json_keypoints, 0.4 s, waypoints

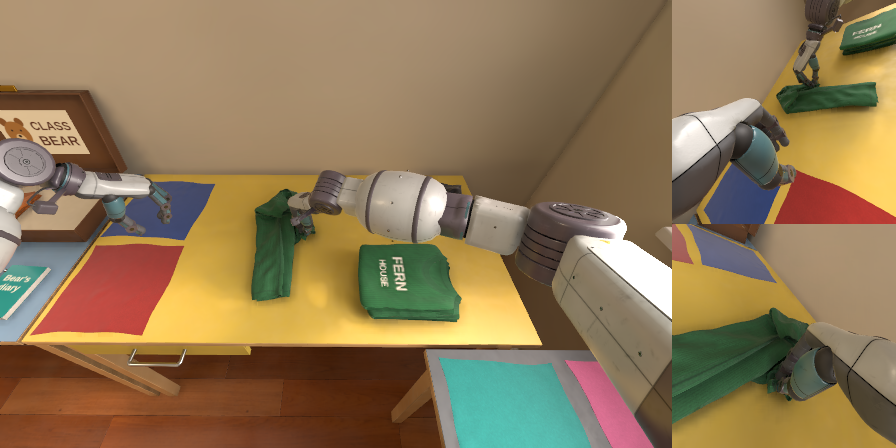R 778 100 764, 1 0 -100, 82 58 1, 0, tips 19 48 154, 29 65 155, 6 66 154. L 671 461 909, 0 0 -100, -70 71 0, 36, tips 22 -30 153, 30 -86 155, 6 -86 154. Base. Head 0 48. Camera 202 0 1423, 67 0 -74, 0 -100 0
{"right": {"points": [777.2, 99.0, 883.8, 769.7, 93.8, 763.7, 786.0, 105.3, 763.9], "thumb": [19.4, 47.7, 153.7], "index": [29.1, 64.9, 155.3], "middle": [5.8, 65.7, 154.5]}, "left": {"points": [671.1, 460.7, 1028.7, 651.6, 480.5, 908.6, 691.0, 440.8, 908.7], "thumb": [21.7, -29.9, 153.2], "index": [29.8, -86.4, 154.8], "middle": [6.0, -86.1, 154.0]}, "base": [0.0, 0.0, 0.000], "head": [0.002, 0.837]}

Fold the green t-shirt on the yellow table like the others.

{"right": {"points": [772.6, 94.7, 916.6, 765.3, 89.1, 796.5, 781.2, 101.3, 796.7], "thumb": [26.1, 84.0, 137.1], "index": [28.8, 39.7, 143.3], "middle": [6.7, 54.0, 148.8]}, "left": {"points": [671.8, 461.0, 1028.4, 652.4, 480.6, 908.4, 691.4, 441.4, 908.4], "thumb": [21.6, -30.1, 153.2], "index": [29.8, -86.3, 154.9], "middle": [6.0, -85.9, 154.0]}, "head": [0.004, 0.837]}
